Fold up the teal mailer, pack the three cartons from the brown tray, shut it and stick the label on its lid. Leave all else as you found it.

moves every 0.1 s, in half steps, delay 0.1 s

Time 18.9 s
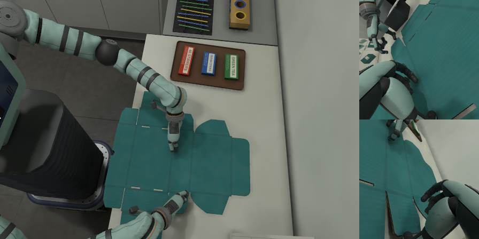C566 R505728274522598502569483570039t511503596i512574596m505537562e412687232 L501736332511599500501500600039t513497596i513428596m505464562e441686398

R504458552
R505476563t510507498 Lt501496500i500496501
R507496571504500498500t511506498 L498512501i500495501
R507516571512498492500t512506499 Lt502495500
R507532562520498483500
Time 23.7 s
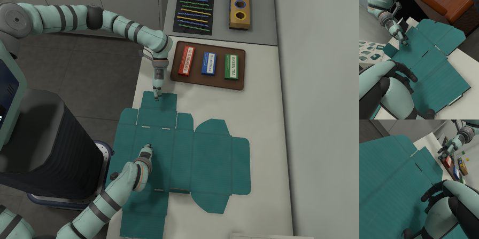C566 R478731311511599499518499598038t513505595i512574596m505537562e419684238 L484729382500599490500510599037t513495595i513426596m505464562e421687441

hold
hold
hold
R497514499 L497516499
R497530499 L497534499
R497528499 L499534498
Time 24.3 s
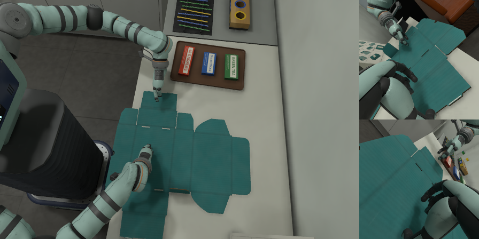C566 R477734311511599499518499598038t513505595i512574596m505537562e418686239 L484732382500599490500510599037t513495595i513426596m505464562e421689440

R497520499 L498522496
R497512499 L495510491
Rt499500501 L497504486
L499504485
Ri501500501 L499504485
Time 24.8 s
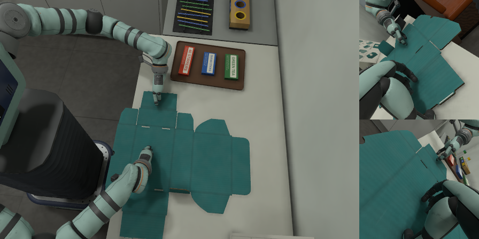C566 R477736311511599499518499598038t512505594i512574595m505537562e418687239 L483736380500600490500510600038t512495595i513426596m505464562e421691438

hold
L499504494
Rt500501502i502500501 L499502494
L500500491t501498501
L498498492
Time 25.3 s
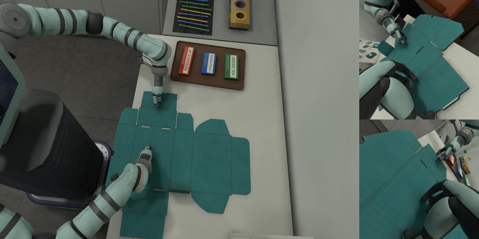C566 R477736311511599499518499598038t513504595i513573596m505537562e418686239 L484736378500600491500509600040t513497595i513426596m505464562e422691437

L499494494
L499486494t501496500
L498476492
L498468487t501495499
L498464483
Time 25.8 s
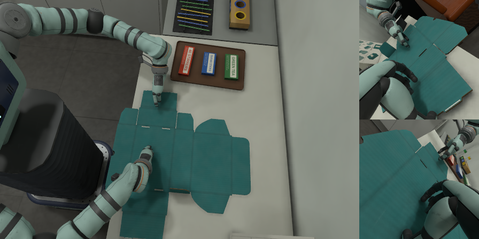C566 R478736311511599499518500598038t513504595i513573596m505537562e418686239 L484732378500600490500510600040t513498596i513426596m505464562e422689438

Rt499502501i501501501 L496460475t501494498
L496458466t501493498
Rt499503501 L494462458
Ri501502501 L497470454t500495499
R499512498500498500500 L496476457t499502500
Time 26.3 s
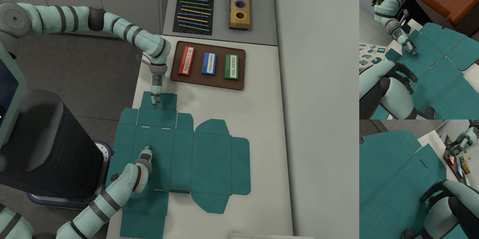C566 R477736311511599499518499598038t513505595i513574596m505537562e418686239 L483722369500600490500510600034t514492595i513426596m505464562e426686437

L495482460
R497512499i500500501 L497490477
Lt500502500
Rt498502502
L500498500
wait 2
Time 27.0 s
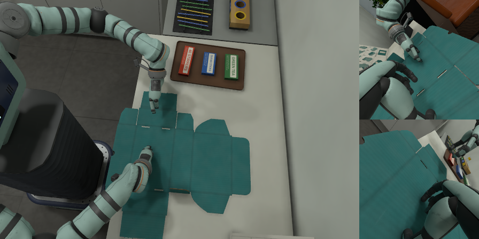C566 R477736311511599499517500598038t513505595i513574596m505537562e418686239 L482720364500599490500510599038t513495595i513426596m505464562e428686435

L502498499
hold
hold
Rt499502501
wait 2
L502502530
L507510562
L506524569
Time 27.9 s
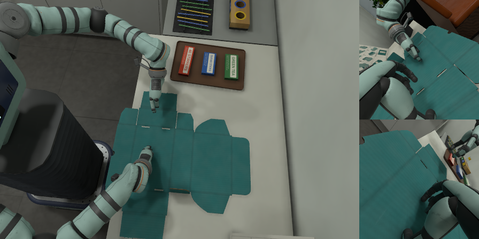C566 R477736311511599499517499598038t513505595i513574596m505537562e418686239 L483720368500599490500510599038t513495595i513426596m505464562e426685438

L505540563
L503552546
L501556529
L501546511
L499532498
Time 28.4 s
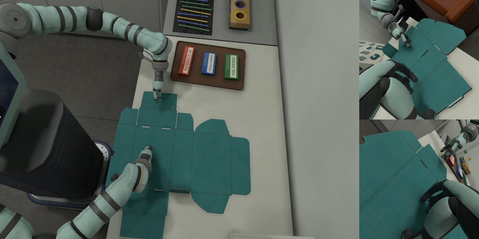C566 R477736311511599499517499598038t513505595i513574596m505537562e418686239 L484733381500599489500511599038t513495595i513426596m505464562e421690439

L499514489
Ri501500500 L499504485
L499504485
L499504485
L498504487t500499501
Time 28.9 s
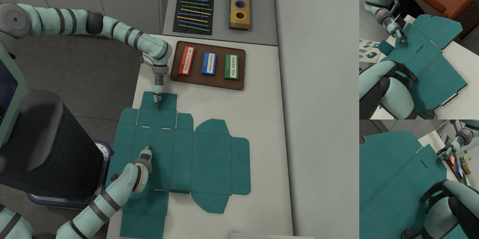C566 R477736311511599498517500598038t513505595i513574596m505537562e418686240 L484736379500600490500510600038t513495594i513426596m505464562e422691438

hold
Ri501500501
Rt499502501 Lt501498501
hold
R499512498 L500502496t501497501
L500500496
L498498496
L497494495t501496500
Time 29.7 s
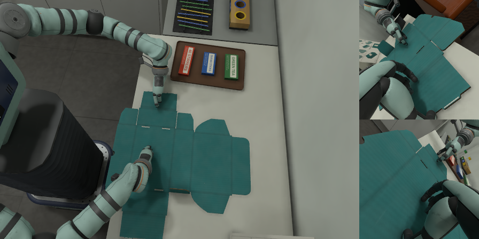C566 R477736311511599499517500598038t513505595i513574596m505537562e418686240 L484736379500600491500509600039t513497596i513426596m505464562e422691438

L499492494t501496500
Rt499502501 L500492496
hold
Lt500495499
hold
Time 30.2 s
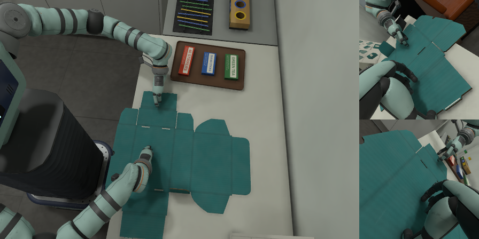C566 R477736311511599499517500598038t513505595i513574596m505537562e418686239 L484735378500599490500510599039t513496596i513426596m505464562e422690438

Rt500503501
L498496496497500499500
Ri500500501 L498492496488500499500t500495499
L498488496479500502500
L500486496476500501500t501495498
L500488496477500498500
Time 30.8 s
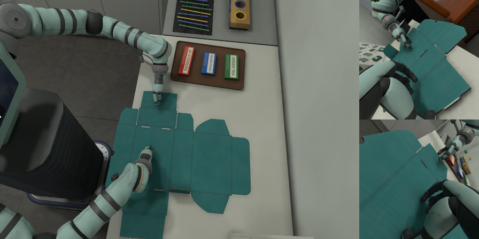C566 R477736311511599499517500599038t513505595i513573596m505537562e418686239 L484733379500598479500521598038t513496596i513426596m505464562e420692438

L499486494478500500500
L498486492480500501500
Rt501503501i500501502 L498486492480500501500t500494498
L498484492481500498500
Rt501504501 L498484487484500499500
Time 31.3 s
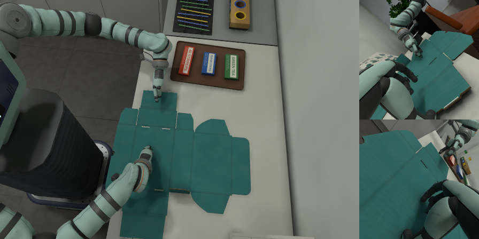C566 R477736311511599499517499599038t513504595i513573596m505537562e418686239 L484730379500592461500539592038t513496595i513426596m505464562e417695438

L497484486487500502500
Ri500502501 L499484489494500501500t500500501
L499482494t500503502
Lt500504502
hold
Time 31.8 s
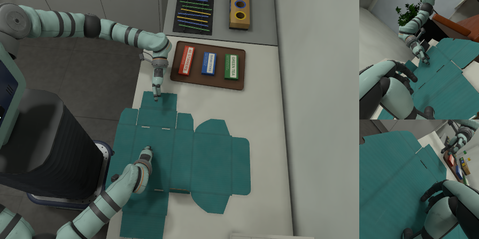C566 R477736311511599499517499599037t513506595i513574596m505537562e418686239 L483726376500589455500545589035t513493595i513426596m505464562e417695438

hold
hold
Ri500501500 L502506508513500500500t500497496i500504495
Rt502502501 L503516519527500500500t500497500i500504500
L502520521532500502500t500487498i501513498m500500498
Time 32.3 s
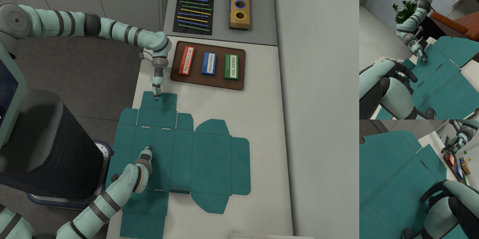C566 R477736311511599499517499599037t513505595i513574596m505537562e418686239 L484728379500593464500536593033t513492594i513429594m505464562e418693439

L502520517534500501500t500499498i500501498m501500500
L501526511533500499500t500495499i501505498m500500499
L500530504530500501500t501488497i502511493m500500498
L500528500519500502500t499503498i499496499m500500501
L500522496i499493500
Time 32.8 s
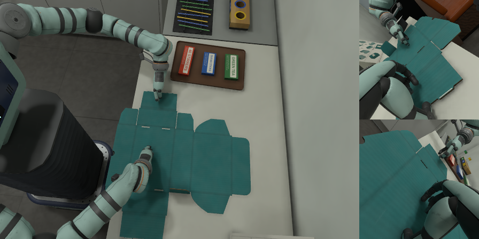C566 R477736311511599499517499599038t513505595i513574596m505537562e418686240 L484736382500600490500510600017t513481592i514441590m505464560e421690439

L499512489502500499500
L498504487t500505500
L497504486t500504500
L497504486
L499504489
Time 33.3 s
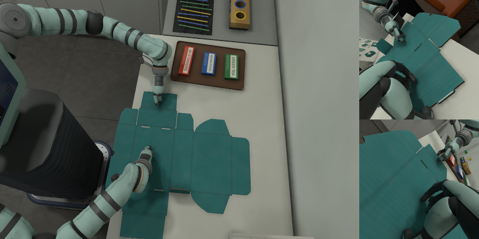C566 R477736311511599499517500599038t513505595i513574596m505537562e418686240 L484737380500600492499508600033t512492591i513431592m505464562e421691438

Lt501500500
Lt501499500
Ri499501502 Lt501498500
hold
Rt503502502 L498506492t501497500
Ri500501501 L497506490t501497499
L498506487t501496499
L497504486
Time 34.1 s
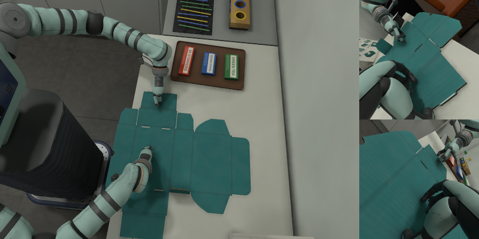C566 R477736311511599499517499599038t513504595i512573596m505537562e418686240 L484737379500600492499508600033t512493591i513431592m505464562e422691437

Rt503503501i500502500
Ri500503501 L497504486t501495499
hold
Ri500503501 Lt501494499
Rt502504501
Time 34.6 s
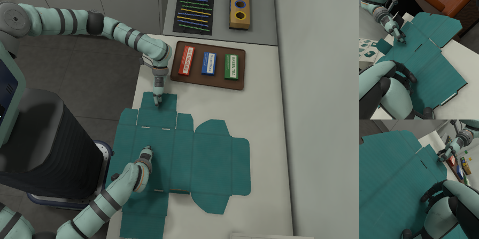C566 R477736311511599499517500599038t514504595i512573596m505537562e418686240 L484737379500600492500508600033t513493591i513431592m505464562e422691437

Ri500503501 Lt500494499
Ri500504500 L497504490491500500500
L497500490485500501500
L497500490482500500500
Rt502504501 L499498489480500501500t500494498
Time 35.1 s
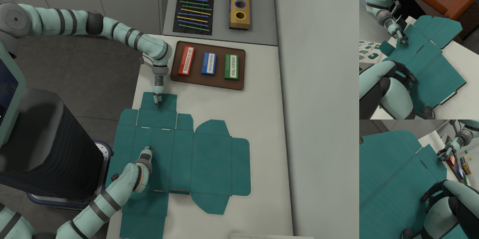C566 R477736311511599498517500599038t514505595i513573596m505537562e418686239 L484736379501599485500515599032t513492591i513431592m505464562e421692437

L498496487482500500500
L496496488484500499500
L497492490487500500500
L497492490487500500500
L497490490488500499500
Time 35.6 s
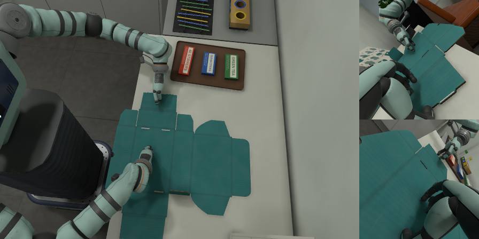C566 R478736311511599498517500599038t514505595i513574596m505537562e418686239 L484735379500596472500528596030t513490591i513431592m505464562e419694437

Rt501504501 L497490490491500500500
Ri501502501 L499488489492500502500
L499490489492500502500t500496498
L499492489t499497498
Rt500504501i500501501 L500496491497500499500
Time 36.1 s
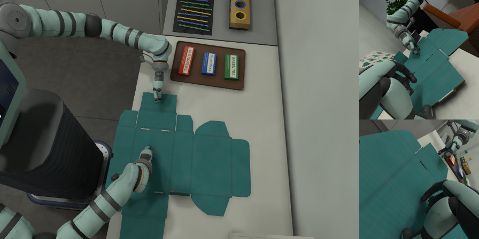C566 R478736311511599498517500599038t515505595i513575596m505537562e418686239 L484733378500594467499533594030t513490591i513431592m505464562e418695437

hold
Lt499498498
L499496489
L499490489496500500500
Ri501500502 L498486487493500499500
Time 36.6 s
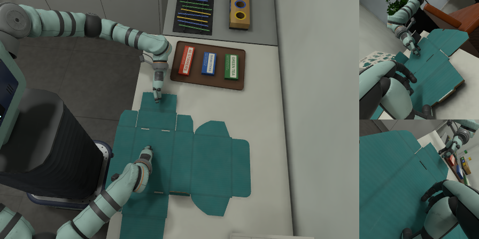C566 R477736311511599498517500599038t514505595i512574596m505537562e418686239 L484732378500594465499535594030t513490590i513431592m505464562e418695438

L499484485t499499499
L498482483
L498478487t500502500
Rt500503501 L498476487504500500500t501503501
L499476480512500501500
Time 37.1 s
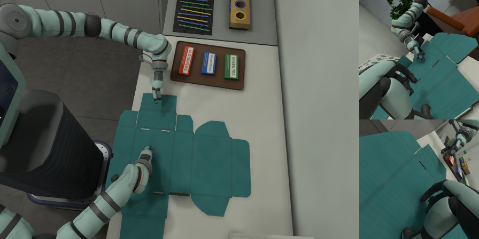C566 R477736311511599499517499598037t514506595i513575596m505537562e418686239 L483727375501594465499535594029t512489590i513431592m505464562e419694438

Ri501499501 L500474473519500502500
L498474465523500502500t500501500
Rt500502501i501499500 L497478459525500501500
L496482457522500500500
Rt499502501 L495486460518500500500
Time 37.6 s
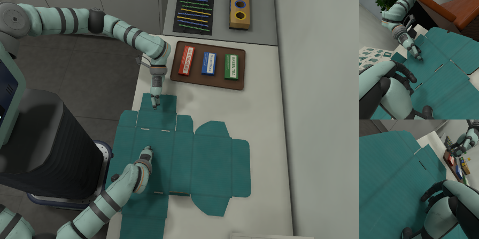C566 R478736311511599499517499598037t514506595i513574596m505537562e418686239 L483722365500599486499514599031t513491591i513431592m505464562e426687436

L496492475
hold
hold
Ri500499501
R497508499t498499505i500502504 L498498501
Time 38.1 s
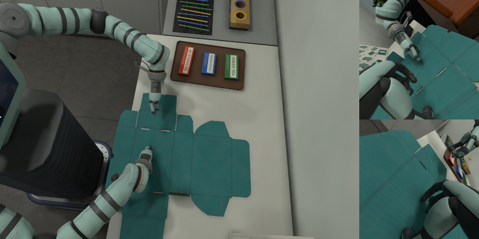C566 R478736311511599499517499598038t514505595i513574596m505537562e418686239 L482721363500599489499511599031t513491591i513431592m505464562e428686435

R497494499t498495509i501508510 L480500514496496500500
R499478503t500490509i502513508 L462500531493492499500
R503476523501500502500t502488505i502509505 L453500540490488498500
R508478547500500504500t501491501i501505500 L449500542488488499500
R510484560500500504500t499494499i499503499 L447500541488488499500
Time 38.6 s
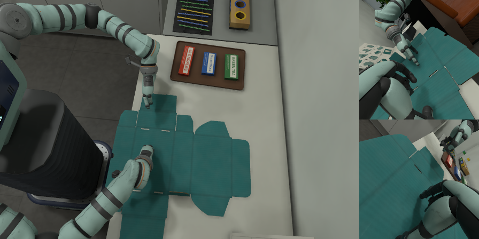C566 R479732316509600499517500599055t515494604i514586605m505537562e421684243 L473721370502598483491518598031t513491591i513431592m505464562e415688446

R511492566500500504500t498495499 L448500540488488499500
R513496565501500506500 L448502540488490499500
R513494565503500505500 L450504539487490500500
R513494565502500504500 L455508539484490499500
R512496563500500504500 L460516536480492497500
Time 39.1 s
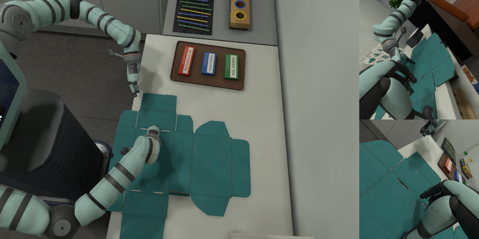C566 R483731335503600500517500599060t513489603i513587605m505537562e429683260 L460723382507595470481530593031t513491591i513431592m505464562e394689457

R509502558500500504500 L477528530478494496500
R508510547501500502500 L490534521476498497500
R506518524 L497522508485500497500
R498522505
R488514499
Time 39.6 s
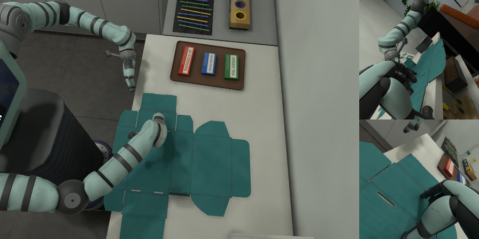C566 R485735346500600500517500599060t513489603i513587604m505537562e431683272 L457729386510589456480546587031t513491591i513431592m505464562e384696455

R479504499500500500500i500502499 L497496499500500500500
R471504504
R466504504
R464504505t503502501i502503500
R462502504
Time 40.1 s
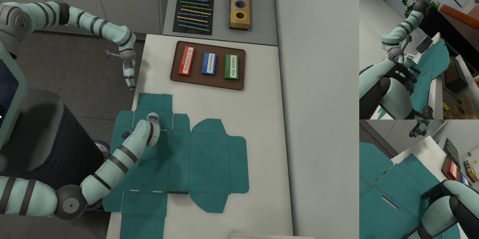C566 R478735347500600500517500599062t511488603i511588604m505537562e430685268 L457729386510589456480546587031t513491591i513431592m505464562e384696455

R462502504
R464502505t504503501i503501500
R468502503e496502488
R474502502t505503501i502499501
R484502499
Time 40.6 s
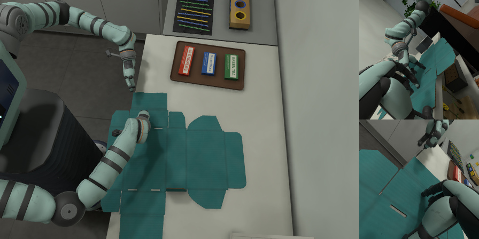C566 R470735349500600500517500599063t512489603i514592603m505537562e429686265 L457728386510589456480546587031t513491591i513431592m505464562e384696455

R492502497i500497501
Rt504503501i500496501
Rt504503501
hold
Ri500496502
Rt505503502 L496496497
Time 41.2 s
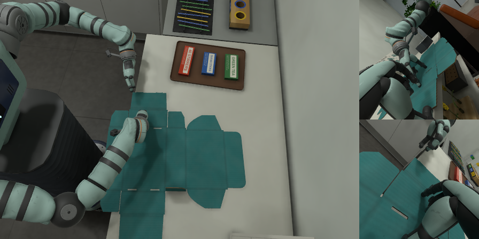C566 R470735349500600500517500599062t512489603i514591603m505537562e429686264 L457729386510589456480546587031t513491591i513431592m505464562e384696455

Ri500495501
Ri500495501 L496496497
Ri500495501
hold
Rt505504501
Ri500495502
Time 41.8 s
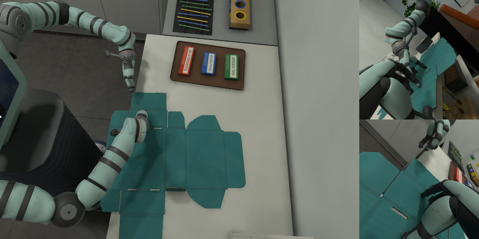C566 R470735349500600500517500599061t513489603i513589603m505537562e429686264 L456728386510589456480546587031t513491591i513431592m505464562e384696455

Ri500493502
Ri500491502
Ri500490502
Rt503503500i500490502
Rt502503500i500490502
Ri500489503
Ri500488503
Ri501488503
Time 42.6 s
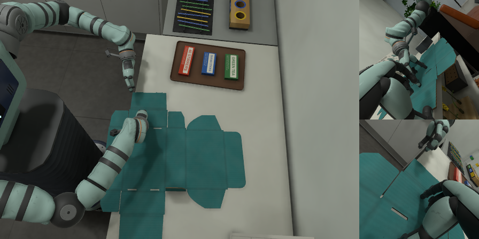C566 R470734349500600501517499599058t515491603i512586604m505537562e428686264 L456728386510589456480546587031t513491591i513431592m505464562e384696455

Rt501503500
Rt501502500
Rt500502500
Rt499503500
hold
Rt498502500
Rt498502500
R489506497t498502500i502490502
R480508497t498502500
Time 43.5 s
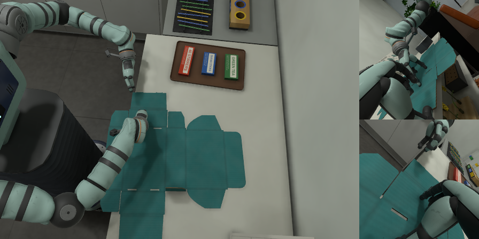C566 R469734349500600501517499599054t514493603i512583605m505537562e428686264 L456728386510589456480546587031t513491591i513431592m505464562e384696455

R474508498t499501500
R470508499 L499498498500498500500
R475508499 L504506491500490500500
R481508498i503493501 L508518485500480500500
R492496497t501500501 L506526486500484500500
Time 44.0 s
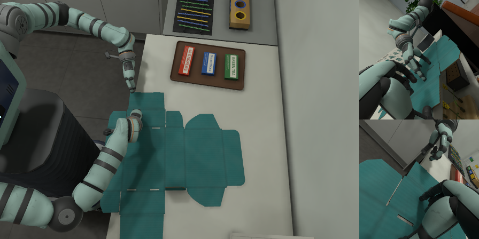C566 R464734349500600501517498598052t512494602i512581606m505537562e427687262 L458731384513589456473546585031t513491591i513431592m505464562e382698454

R504484495496496502500i504494501 L502532490
R529482494498492501500t500498501 L498532492
R548490493499488498500t500496501i499509499 L498526492
R553498493499488498500t500496500i498513498 L498514483
R548502493500490500500i498511497 L498502474
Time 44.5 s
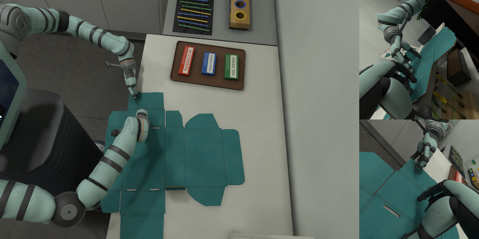C566 R473732348500600500509500600057t513491603i514584606m505537562e430684266 L458739382515589457471546584031t513491591i513431592m505464562e382703450

R529512496500494500500i499505498 L499494471
R508520498i499503499 L499492471
R499514498 L499484480503500501500
L500474491505500502500
Ri500503499 L503468492513506503500
